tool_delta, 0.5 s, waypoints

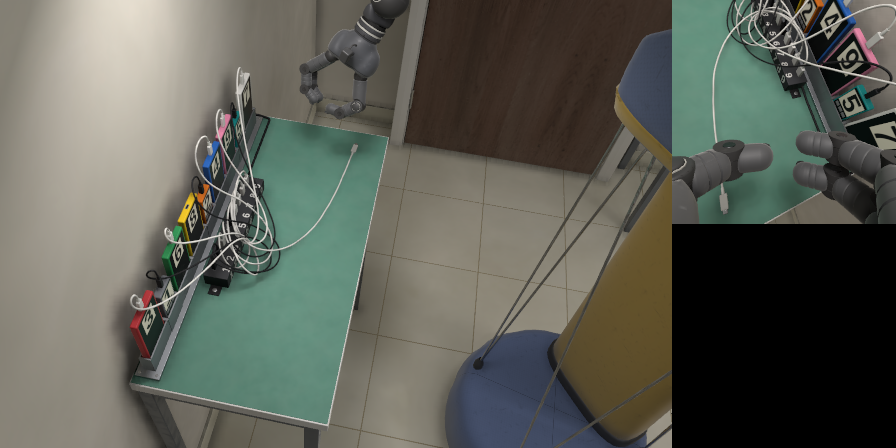R 7 926 1027, -49 82 -29, -79 -27 55, 18, tips 0 -21 159, 15 19 160, -15 19 160. Base. Camera 1889, 3 79 61, 100 -4 0

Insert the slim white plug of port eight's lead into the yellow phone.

R390428527543446469494t500502500i500498500m500498500 B500500500
